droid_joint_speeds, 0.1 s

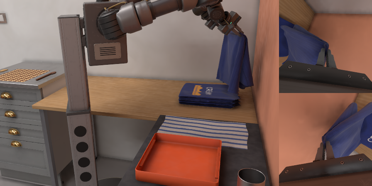R joints 108 11 -105 80 -51 -25 67, 753 -42 426, 78 18 -60, -62 9 -78, 7. L joints 116 18 -124 80 -41 -15 56, 784 174 423, 78 -6 -62, 62 -9 78, 7. Torso joints 841. Base. Camera -33 -1397 628, 16 93 -33, 98 -18 -4

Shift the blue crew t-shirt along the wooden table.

[-0.05, -0.08, -0.06, -0.04, -0.04, -0.28, 0.17, 0.93, -0.20, 0.01, 0.07, -0.29, 0.34, -0.01, -0.41, 0.93, 0.003, 0.000, 0.000, 0.00]
